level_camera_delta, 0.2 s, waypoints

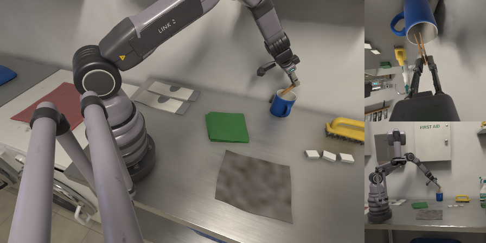R 427 403 616, 64 76 10, -14 -1 99, 11. Camera 569, 0 71 70, 100 0 0

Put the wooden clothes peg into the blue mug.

R506519506499500499489
